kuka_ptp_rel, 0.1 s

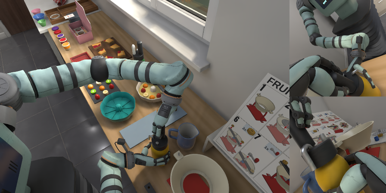R joints 58 -1 -92 71 12 -110 -134, 486 125 896, 79 57 -25, 58 -81 0, 60, tips 13 4 104, 17 76 105, 4 77 105. L joints 69 40 -47 71 151 -124 -42, 490 135 1023, -1 1 -100, 65 76 0, 25, tips 12 -20 105, 18 -57 105, 3 -57 105. Torso joints 302. Base. Camera 407 -190 1594, 8 65 -76, 98 -21 -7

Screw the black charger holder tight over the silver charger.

R: PTP_REL {A1 0.00, A2 0.05, A3 0.00, A4 0.05, A5 0.00, A6 0.01, A7 0.01}
R: GRIP(45.3)
L: PTP_REL {A1 -2.83, A2 2.69, A3 1.51, A4 5.99, A5 -7.28, A6 9.27, A7 7.50}
L: GRIP(32.4)
L: SET_thumb({thumb_x 0.9, thumb_y 3.9, thumb_z -0.1})
L: SET_index({index_x 0.0, index_y -5.2, index_z -0.1})
L: SET_middle({middle_x 0.0, middle_y -4.0, middle_z 0.0})
